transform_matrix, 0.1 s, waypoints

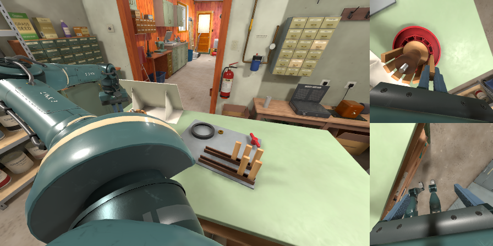R 379 -171 1079, 0 0 -100, 0 -100 0, 110. L 44 731 1034, 0 0 -100, -100 2 0, 11. Base. Head 63 35. Camera 70 78 1388, 37 72 -58, 89 -46 0
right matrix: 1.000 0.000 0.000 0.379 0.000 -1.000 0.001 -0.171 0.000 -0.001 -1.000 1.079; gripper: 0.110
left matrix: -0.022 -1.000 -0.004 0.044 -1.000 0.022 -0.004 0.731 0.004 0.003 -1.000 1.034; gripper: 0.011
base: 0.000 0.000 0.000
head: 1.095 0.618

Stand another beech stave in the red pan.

right matrix: 1.000 0.000 0.000 0.379 0.000 -1.000 0.000 -0.172 0.000 0.000 -1.000 1.078
left matrix: -0.022 -1.000 -0.003 0.045 -1.000 0.022 -0.002 0.734 0.002 0.003 -1.000 1.030; gripper: 0.000
head: 1.084 0.617
